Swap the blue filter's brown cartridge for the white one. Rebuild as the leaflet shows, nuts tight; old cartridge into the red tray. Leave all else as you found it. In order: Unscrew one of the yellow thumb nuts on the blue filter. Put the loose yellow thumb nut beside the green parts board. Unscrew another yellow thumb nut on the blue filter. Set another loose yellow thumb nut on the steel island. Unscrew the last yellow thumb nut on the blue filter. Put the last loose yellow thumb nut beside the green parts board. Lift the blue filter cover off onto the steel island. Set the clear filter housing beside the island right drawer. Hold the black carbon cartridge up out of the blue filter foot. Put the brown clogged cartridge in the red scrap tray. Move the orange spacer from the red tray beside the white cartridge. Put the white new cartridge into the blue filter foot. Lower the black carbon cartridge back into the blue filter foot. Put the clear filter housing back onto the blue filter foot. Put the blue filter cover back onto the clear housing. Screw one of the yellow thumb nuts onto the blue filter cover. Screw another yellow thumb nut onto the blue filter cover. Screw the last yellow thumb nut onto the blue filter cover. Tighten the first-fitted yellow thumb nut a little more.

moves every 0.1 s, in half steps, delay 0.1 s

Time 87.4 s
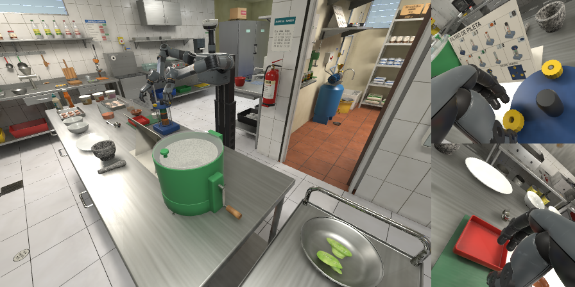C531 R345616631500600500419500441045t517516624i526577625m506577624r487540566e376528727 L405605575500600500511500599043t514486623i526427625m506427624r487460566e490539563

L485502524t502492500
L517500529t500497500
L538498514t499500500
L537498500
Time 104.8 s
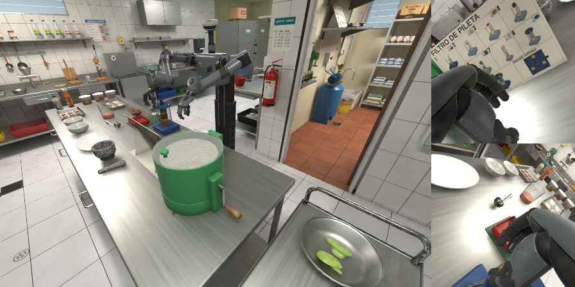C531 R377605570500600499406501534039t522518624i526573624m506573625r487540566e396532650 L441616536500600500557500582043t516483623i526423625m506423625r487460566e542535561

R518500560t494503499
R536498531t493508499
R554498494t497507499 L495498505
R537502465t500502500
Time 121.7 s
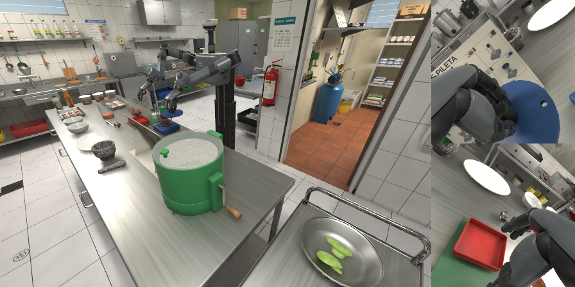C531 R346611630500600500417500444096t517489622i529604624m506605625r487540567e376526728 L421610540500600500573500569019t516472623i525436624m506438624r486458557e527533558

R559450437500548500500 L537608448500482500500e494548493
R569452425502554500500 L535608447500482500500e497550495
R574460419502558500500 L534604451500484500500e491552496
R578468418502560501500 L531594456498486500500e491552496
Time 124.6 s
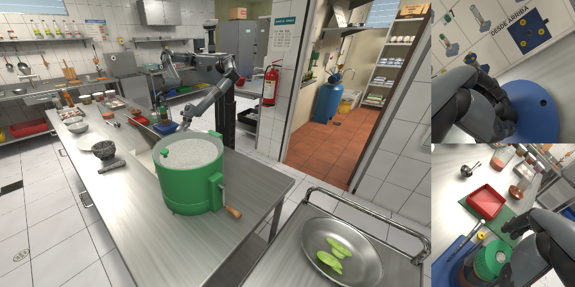C531 R392615581500600500423500564089t517496624i529601625m506602625r487540567e398534648 L433656521500600500557500582021t516473623i525435624m506437625r486457557e523558557

Rt500505500i500495500m500496500 Lt500501500i500498500m500498500
R500500500t500505500i500501500m500496500 Lt500501500i500498500m500498500
Rt500499500m500495500 L500498500t500502500i500497500m500497500
Rm500495500 L500488500t500508500i501492500m500489500r500502504
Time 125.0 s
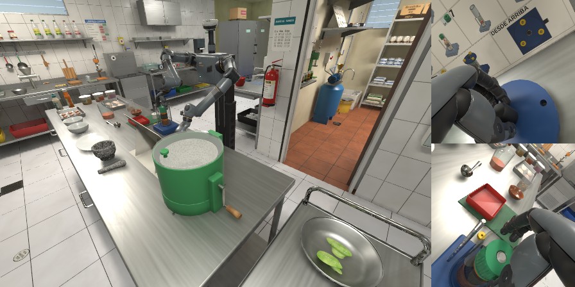C531 R392615581500600500423500564084t517499624i529601625m506598625r487540567e398534648 L433656522500600500557500582025t516475623i525432625m506434625r486457557e523558557

Rt500507501i500496501m500499500 L500474500t501509500i501491500m500488500r500503506
R500500500t500521501i499491502m500493500r500500497 L500462500m500492500r500502507
R500498500t501531499i499486502m500488500 L500458500r500501505
R500492500t502532498i499485502m500485499r500500497 L500462500t500501500r500500504
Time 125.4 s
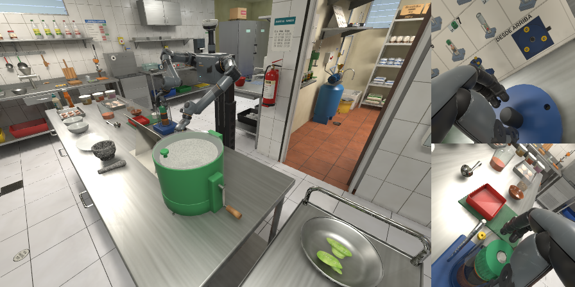C531 R392615581500600500423500564080t516501624i528598626m506597625r487540565e398534648 L433649522500600500557500582044t517484623i526424625m506423625r487460564e525554557

R500480500i499486502m500484499r500500497 L500470500
R500464500i499487502r500500497 L498482500
R498450500i499487502r500500497e502468508 L500492500
R500438502i499487502r500500497
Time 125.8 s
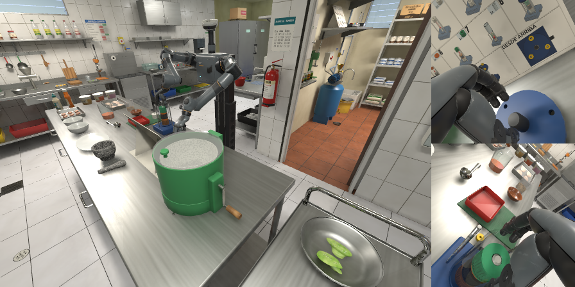C531 R391608581500600500423500564079t516502624i528598625m506597625r487540561e398530649 L433645521500600500557500582044t517484623i526423625m506423625r487460566e526552556

R502432501
R500428500i499487502r500501497e514452507
R498428500e520446508
R500430500e526446506
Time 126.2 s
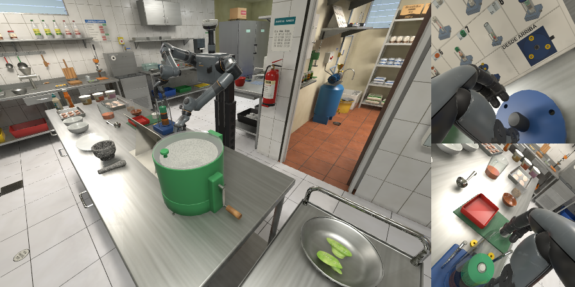C531 R391595581500600499423500564079t516502624i528598625m506597625r487541558e399523651 L433645521500600500557500582044t517484623i526423625m506423625r487460566e526552556

R500430500i499487502r500501499e526450506
R500430500e530452505
R500430502e527458508
R500430502e524464507
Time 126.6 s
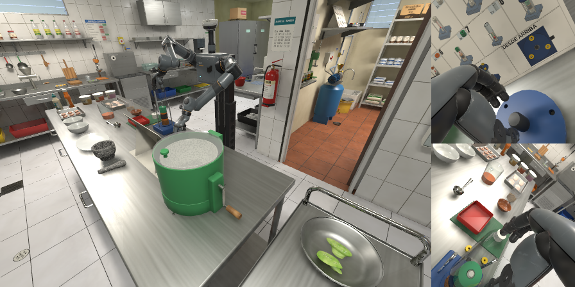C531 R391580581500600500423501564079t516502624i528598625m506597625r487542557e405512652 L433645521500600500557500582044t517484623i526423625m506423625r487460566e526552556

R498432500e528464506
R498444500e523472503
R500458500
R500476500
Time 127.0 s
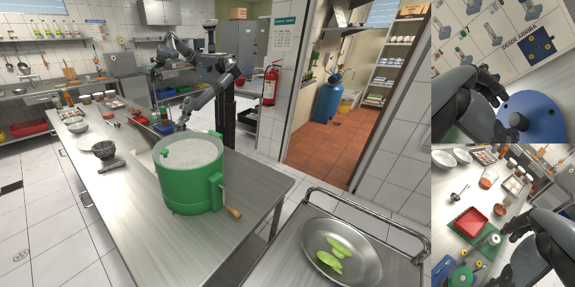C531 R391566581500600500423501564079t516502624i528598625m506597625r487542557e411504654 L433645521500600500557500582044t517484623i526423625m506423625r487460566e526552556

hold
hold
hold
R483498488500486500500 Lt500502500i500497500m500497500
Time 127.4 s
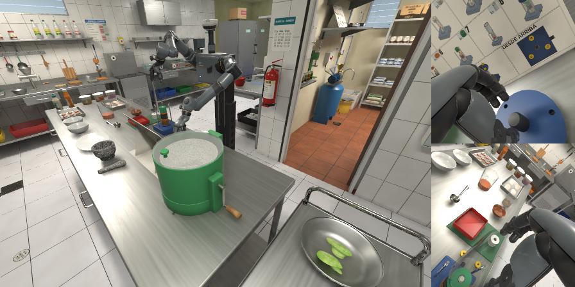C531 R391565581500600500423501564079t516502624i528598625m506597625r487542557e411503655 L433645521500600500557500582044t517484623i526423625m506423625r487460566e526552556

R463498472500470500500t504530498r500501500 Lt500508500i501491500m500492500
R440498454500454500500 Lt500511500i501488500m500488500
R421498440500442500500e483524496
R411498434498434500500e480526494
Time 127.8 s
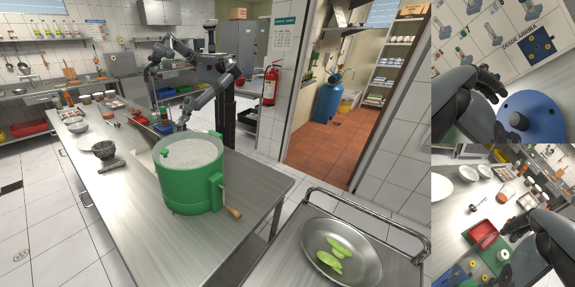C531 R382565573501600501409500542079t518502624i528598625m506596625r486543557e408506654 L433645521500600500557500582062t517492623i527413625m506413625r487460566e526552556

R410500432498430500500e475532498
R422514440498428500500e467532501
R435534449496428501500t501530498i499487502e460532511 L499498504500500502500
R453562464496428501500e451530526 L494494518506500509500
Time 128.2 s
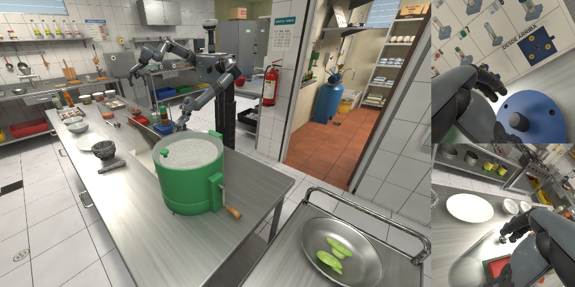C531 R362569558501600501401501484079t518502624i528598625m506596625r486543557e401515653 L433645522499600500557500582068t517495623i527411625m506411625r487460566e526552556

R470586478496428501500e446528533 L490488535512500516500
R483606490496428499500e445534535 L484482555518500527500
R490612494496430499500e449544530 L479476570525498537500
R494614493498430499500e458558522 L474474584531498544500
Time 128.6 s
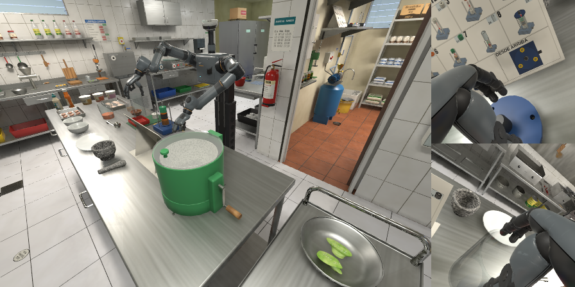C531 R357587555500600501419501441079t517502624i528598625m506596625r486543557e393521658 L430642531484598510556500583068t517495623i527411625m506411625r487460566e531552557

R494608493498432499500e466568512 L470474591532500548500
R495592495498446499500e477564505 L468474594534500550500
R495570497496464499500e486550501 L468476594534500548500
R498550499498480499500 L473478586531500544500
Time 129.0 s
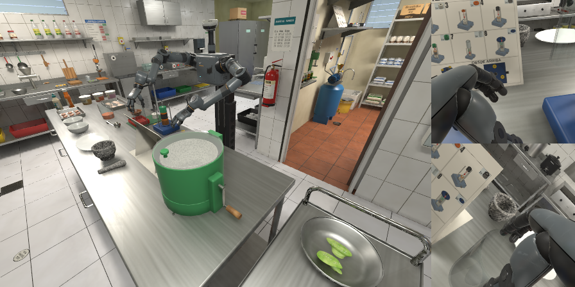C531 R356609554500600501452501412079t517502624i528598625m506596625r486543557e386534660 L422635551452582532555500583068t517495623i527411625m506411625r487460566e541560560

R502538500498490500500 L476482575526500539500
R504532499498494500500 L484486555519498530500
R500534500 L488490536515498521500
R498534500 L492496518
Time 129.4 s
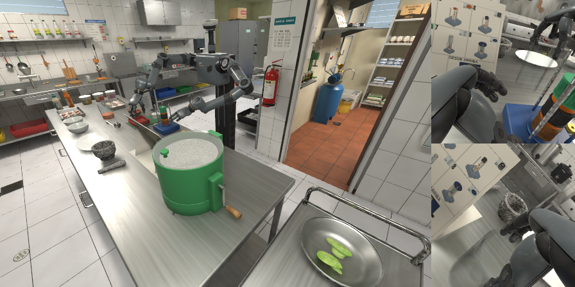C531 R356618553500600500459500409079t517502624i528598625m506596625r486543557e385541659 L417631565433560544555500584068t517495623i527411625m506411625r487460566e549579568

R500536500 L497500505503500503500
R500532500
R502526501
R500514502
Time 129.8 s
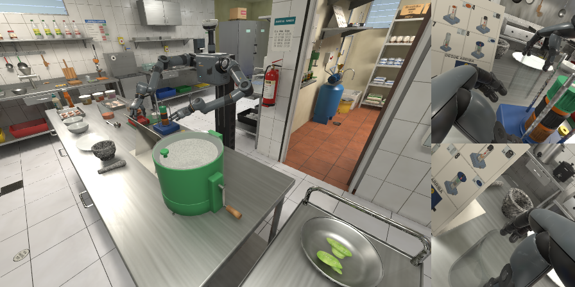C531 R356626553501600500459500409079t517502624i528598625m506596625r486543557e386546658 L416630566431557545555500584068t517495623i527411625m506411625r487460566e550583570

Rt501530498i500488502
hold
hold
hold
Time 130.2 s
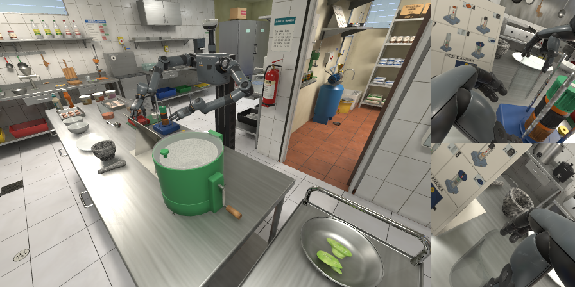C531 R356626553500600500459500409079t517502624i528598625m506596625r486543557e386547658 L416630567431557545555500584068t517495623i527411625m506411625r487460566e550583570

hold
L498500500
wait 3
L480502511
L460502522e463512492
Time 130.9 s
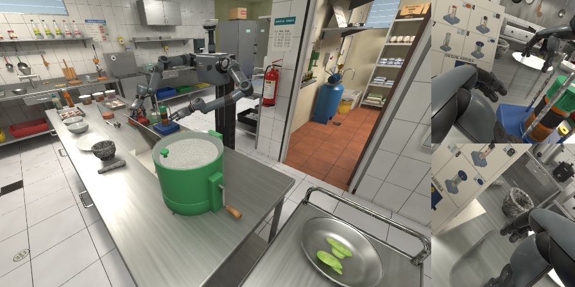C531 R356626553500600500459500409079t517502624i528598625m506596625r486543557e386547658 L416630567431557545555500584068t517495623i527411625m506411625r487460566e549583570

L449502526e455514490
L449502528e453514492
L453502529
L457500526
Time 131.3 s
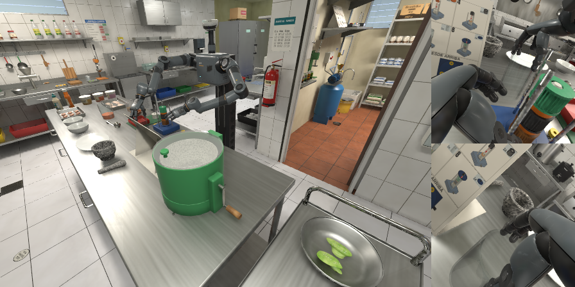C531 R356626553500600500459500409079t517502624i528598625m506596625r486543557e386547658 L404631574431557545555500584068t517495623i527411625m506411625r487460566e538587568

L460500524
L461500526
L464500523
Rt501529498i500488502 L470500519
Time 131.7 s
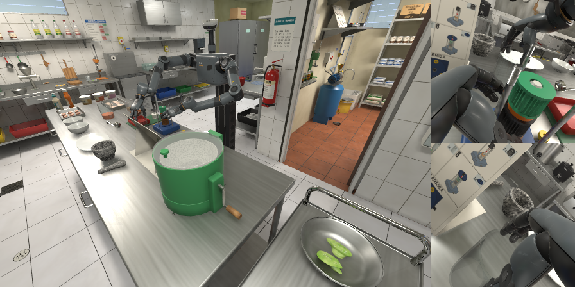C531 R356626553500600500459500409079t517502624i528598625m506596625r486543557e386547658 L396631579432557545555500584068t517495623i527411625m506411625r487460566e532590569

Ri500488502 L482500510
Ri500488502 L493500504
Ri500488502
Ri500488502 L500500500
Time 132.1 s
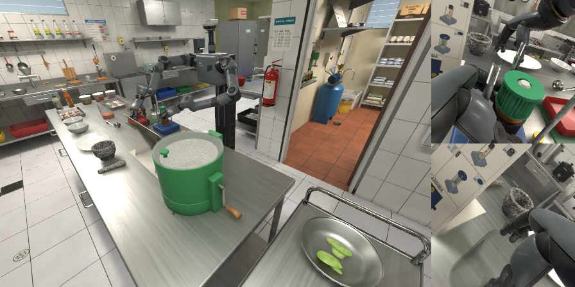C531 R356626553500600500459500409079t516502624i528598625m506596625r486543557e386547658 L393631581431557545555500584068t517495623i527411625m506411625r487460566e528591569

Rt501522500i500491502m499488500 Lt500498500i500503500m500503500
R498502500t500508500i500497500m500496500 L499500502i500505500m500505500
R498500500t500499500i500500501m500501500 Li499505500m500505500
Rt500499500i500501500m500501500 Li500505500m500505500
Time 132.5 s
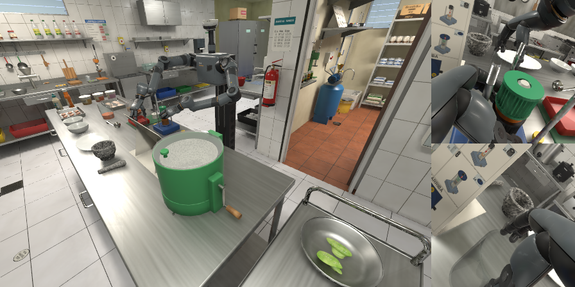C531 R356626553500600500459500409081t516500624i528599625m506597625r486543557e386547658 L393631581431557545555500584062t517494623i527415625m506415625r487460566e528592569

Rt500499500i500501500m500502500 L498500500i500505500m500505500
R500500502t500499500i500501500m500502500 Li500501500m500505499
R500496502t500494500i500504499m500505500r500499502 Li500499500m500505499
R500484500t501489499i500505499m500506500r500499505 Lt500496500i500501500m500501499
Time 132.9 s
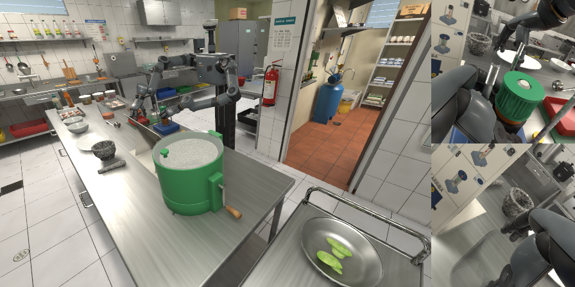C531 R356626553500600500459500409086t516498623i529602625m506599625r486543557e386547658 L393631581431557545555500584058t517493623i527418625m506419625r487460566e528592569

R500470500t501492499i500504499r500499505e500474502 Lt500489500i500505500m500504500r500500499
R499456506i500502499r500499505e494466508 Lt501482499i499509499m500507499r500500497
R496450519500504500500r500499505e485458524 Lt501480498i499511499m500511498
R490466554500510500500r500499504 Lt501484498i499511499r500500497
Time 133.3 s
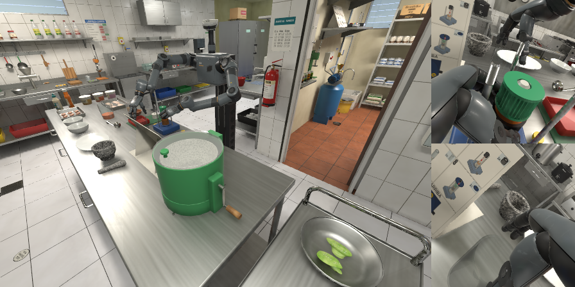C531 R356619554500600500459500409096t517489622i529606623m506605625r487541563e385542659 L393631581431557545555500584050t517486623i527419625m506420625r487460564e528592569

R486488591500518500500i500499501r500499503 Lt501481497i499514498m500514497r500500497
R485500612502522500500 L500492502t502481497e498488490
R486500616501522498500 L500482502m500513497r500500497e499480486
R486500616500522498500 L499466502500502500500e498472482
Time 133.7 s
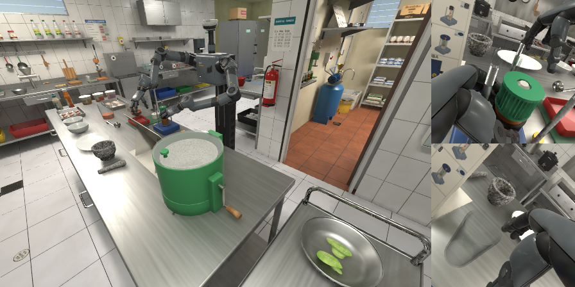C531 R352616574499600500447500415096t517489622i529604624m506605625r487540567e378531674 L393630581431557544554500584049t516486623i527420625m506421625r487460561e528591569

R488500616500522500500 L500452502r500499497
R488500616502522500500 L500446502
R486502616501522498500 L500444502
R484502617501522498500e499490595 L500444502r500499499
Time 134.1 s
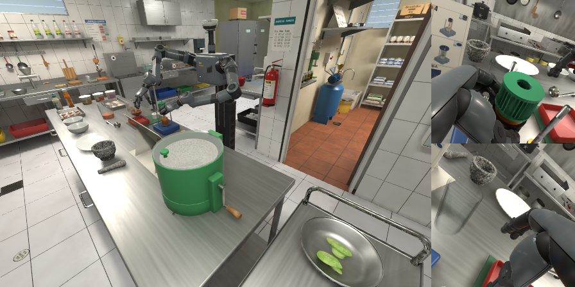C531 R349616598500600499433499425096t517489622i529603625m506605625r487540567e373527696 L393620581431557545554500584049t516486623i527420624m506422625r487459558e528586566

R483502615502522500500e507490591 L500444502
R487500604502520500500 L502446501
R489502593502518500500 L502446501
R491500570502514500500 L500446502e497462486
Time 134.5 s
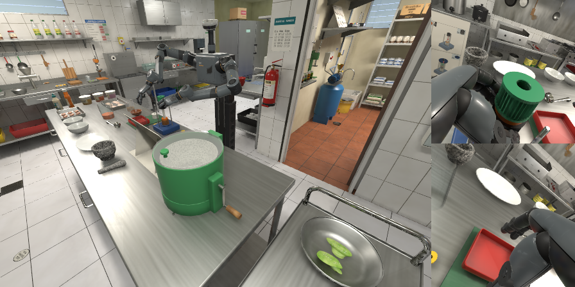C531 R346616624500600499421500438096t517489622i529603625m506605625r487540567e374526721 L393607581431557545555500584049t516487623i526421624m506422625r487458557e528575561

R494500546502508500500 L500448500e497460486
R497500521502504500500 L500456498e498468490
R499502504 L499466496e496472493
L501480498
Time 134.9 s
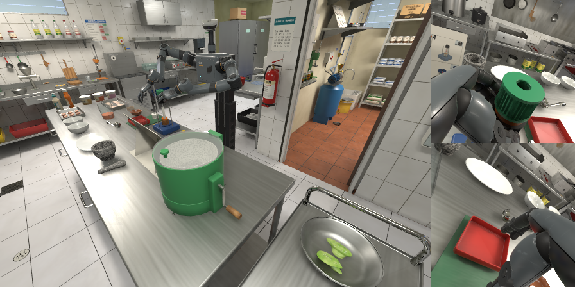C531 R345616630500600500419500441096t517489622i529603625m506605625r487540567e376527726 L393598581432557545555500583049t516487623i526421624m506422625r487458557e528570559

R500500500 L502492500
hold
hold
hold
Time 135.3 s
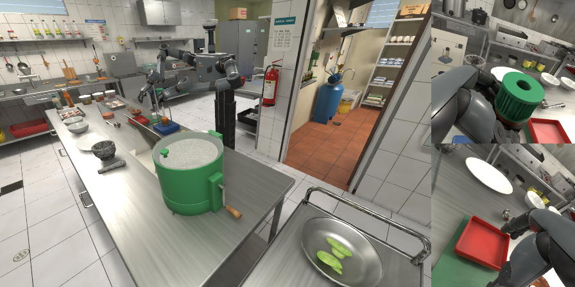C531 R345616630500600500419500441096t517489622i529603625m506605625r487540567e376527726 L393596581432557545555500583049t516487623i526421624m506422625r487458557e528567559

hold
Rt500505501i500496500m500494500 L513500487
Rt500511501i499490500m500489500 L527500473
Rt500511501i499490500m500488500 L542498460
Rt500510500m500495500 L552498449
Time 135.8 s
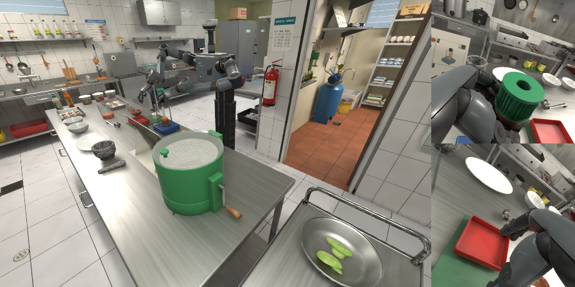C531 R345616630500600500419500441082t517497624i528594626m506597625r487540567e376527726 L397597577432557545555500583049t516487623i526422624m506422625r487458557e534565559

Rt500504500i500500499m500495500 L558498441
R502502500498500499500m500499500 L562500439e564460512
R512514489488500493500t500505500i500498500m500496500r500500499 L562500439e557456514
R526526478478502485500t500502500i500498500m500498500r500501500 L561498437e553456516
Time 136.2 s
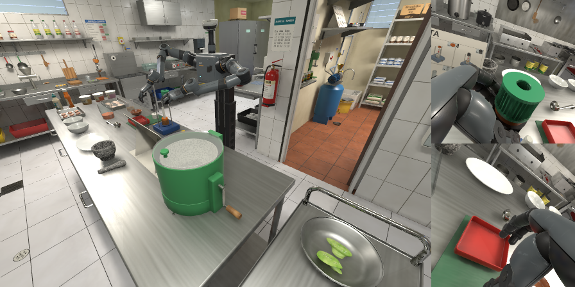C531 R346617630502600498419500441073t517503624i528592625m506591625r487540567e376528726 L410597564432557545555500583049t516487623i526422624m506422625r487458557e547557561

R545542465464502476500t500504500i500498500m500497500r500500499 L561500437t503479497i499511499m500511498r500499499
R558556456454502468500t500499500i500499500m500499500r500500501 L560500441
R556554458454502470500i500499500e488566503 L547498454
R547546464461502474500 L533498466
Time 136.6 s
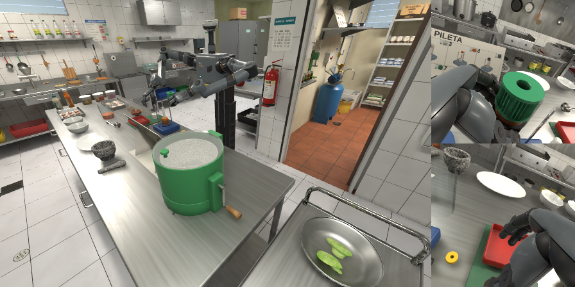C531 R355625622517595475418500442067t517506624i527590625m506589625r487540566e374535727 L421597552432557545555500583049t517487623i526421625m506422625r486457556e555551565

R544542467466500475500 L525500474
R544544467466500475500 L521500477
R542542468466502477500 L520500481
R540540468466502477500 L517498484
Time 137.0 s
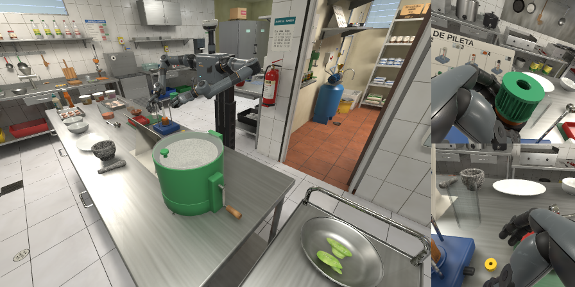C531 R365634613534581452418500442068t517505624i527589625m506589625r487540567e373553729 L428597546432557545555500583049t517487623i526421625m506423625r486457556e558547567

R538538471468502479500 L514500489
R530534477473504482500 L507498494
R519526483478504487500
R509512494
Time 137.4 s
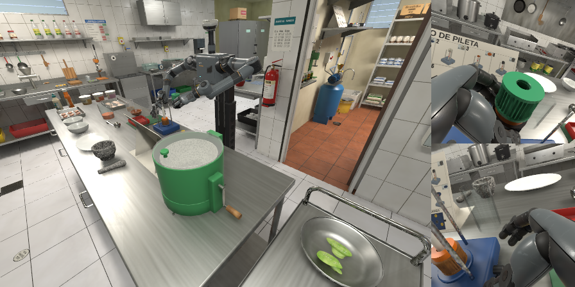C531 R374642606545562436418501443068t517505624i527589625m506589625r487540567e382582734 L430597543432557545555500583049t517487623i526421625m506423625r486457556e559545568

hold
R500498498
hold
R506500492
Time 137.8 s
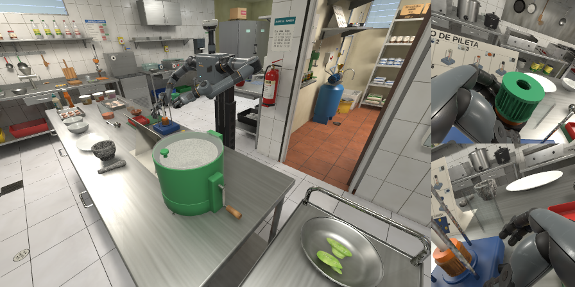C531 R375643605546558432417500444068t517505624i527589625m506589625r487540567e387590735 L430597543432558545555500583049t517487623i526421625m506423625r486457556e559545567

R517502478
R528504463e502518473
R535506455
R536504453500500500500
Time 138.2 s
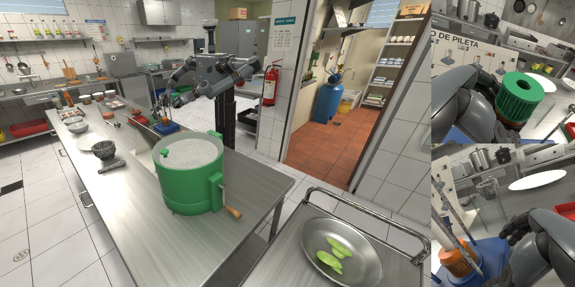C531 R378644601546557432417500444068t517505624i527589625m506589625r487540567e387591731 L430596543432558545555500583049t517487623i526421625m506423625r486457556e559545567

R531502456
R528500461
R526500463
R526498463
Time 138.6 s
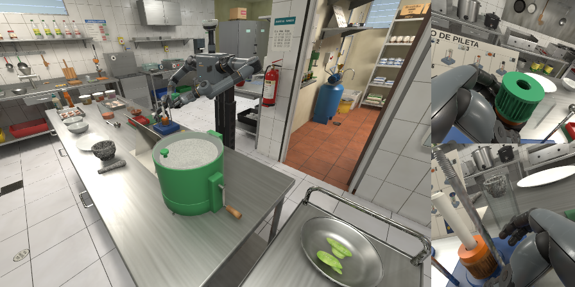C531 R386644590546557432417500444068t517505624i527589625m506589625r487540567e386596721 L430597543432558545555500583049t517487623i526421625m506423625r486457556e559545567

R525498466
R518500473
R507500488
hold
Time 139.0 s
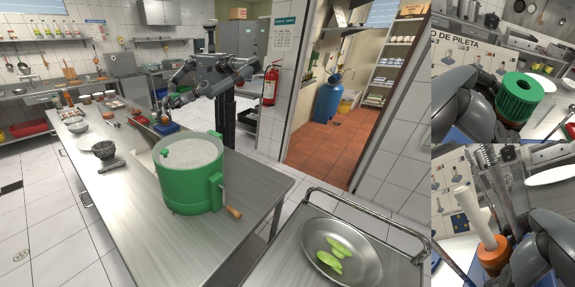C531 R390645584546557432417500444068t517505624i527589625m506589625r487540567e387597717 L430597543432558545555500583049t517487623i526421625m506423625r486457556e559545567

hold
R500500500
Rt500504500i500496500m500496500
R501500498m500495500
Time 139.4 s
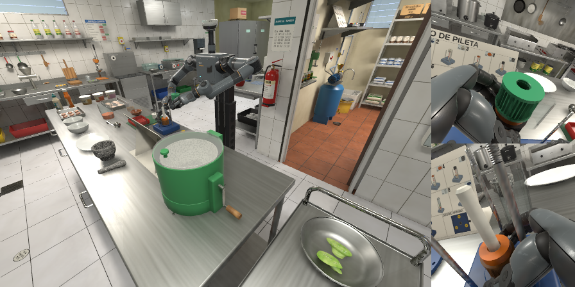C531 R391645583546557432417500444068t517505624i527589625m506589625r487540567e387597716 L430596543432558545555500583049t517487623i526421625m506423625r486457556e559545567

R501498496t500499500i500496500m500495500
Ri500495500m500495500
Rm500495500
Rt500499500i500495500m500495500
